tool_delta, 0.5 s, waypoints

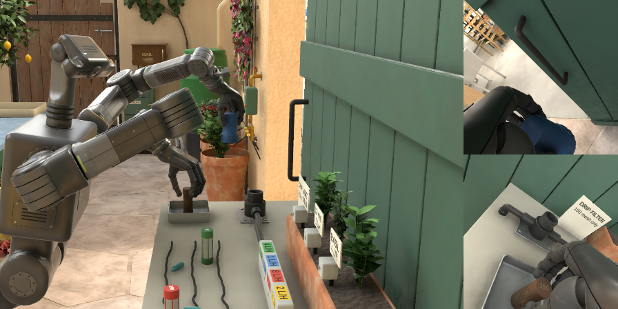R -121 475 1552, 8 100 -1, 99 -8 -10, 31, tips 14 23 124, 22 70 126, 5 69 126, -12 64 122, -28 66 109. L -2 329 1848, -1 100 0, -80 0 -61, 40, tips 16 -19 124, 21 -74 126, 3 -75 126, -13 -68 121, -27 -70 109. Base. Camera 548, 0 23 97, 100 0 0

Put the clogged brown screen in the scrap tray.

R500501499500499499508t501496500i499505499m499505499r500511500l500511500 L500500500500500500486t500479495i500512497m501509497r500500500l499500500 B500500500
